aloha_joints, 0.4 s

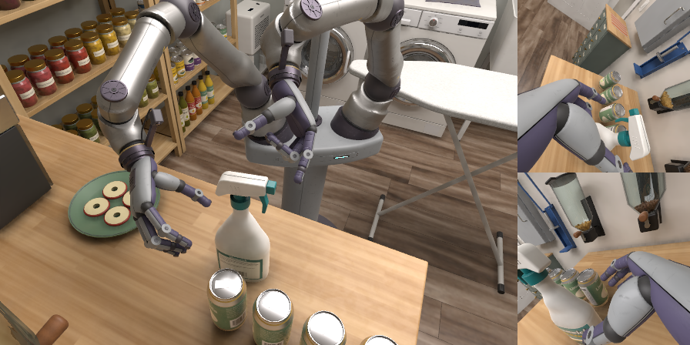R joints 24 21 79 52 43 -21, 587 -373 138, 30 78 -55, 93 -36 0, 86, tips 16 0 137, 27 103 138, 5 103 138, -17 104 134. L joints -54 46 59 118 -59 -13, 545 -230 249, 69 -64 -32, -48 -75 46, 71, tips 17 12 136, 28 -114 137, 6 -36 99, -11 -31 88. Camera 1000 -299 653, -72 8 -69, 10 99 1
[-0.936, 0.805, 1.022, 2.068, -1.022, -0.232, 0.67, 0.017, 0.012, 0.136, 0.028, -0.114, 0.137, 0.006, -0.036, 0.099, -0.011, -0.031, 0.088, 0.425, 0.372, 1.384, 0.906, 0.754, -0.370, 0.82, 0.016, 0.000, 0.137, 0.027, 0.103, 0.138, 0.005, 0.103, 0.138, -0.017, 0.104, 0.134]

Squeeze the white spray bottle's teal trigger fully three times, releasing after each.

[-0.936, 0.804, 1.024, 2.067, -1.021, -0.232, 0.67, 0.017, 0.012, 0.136, 0.028, -0.114, 0.137, 0.005, -0.036, 0.099, -0.011, -0.031, 0.088, 0.389, 0.381, 1.444, 0.954, 0.692, -0.427, 0.82, 0.017, 0.000, 0.136, 0.027, 0.103, 0.138, 0.005, 0.103, 0.138, -0.017, 0.103, 0.134]
